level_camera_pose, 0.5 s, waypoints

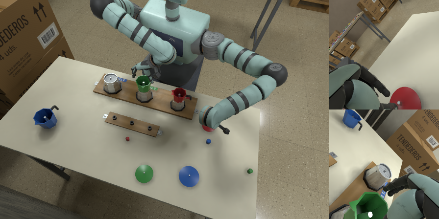R -73 680 618, -1 100 0, -93 -1 37, 80, tips 13 -7 104, 18 85 105, 4 86 105. L 248 783 454, 0 100 0, -42 0 -91, 6, tips 13 -26 104, 13 -53 105, 5 -37 62. Base. Camera 821, 4 83 55, 100 -4 0
R482670404499600500407499537080t500500500i500500500m500500500 L562696364500600500458500409006t500500500i500500500m500500500 B500500500

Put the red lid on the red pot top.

R482675405500600501408500539068t500508500i500491500m500491500 L562701363t500499500i499499500m500500499
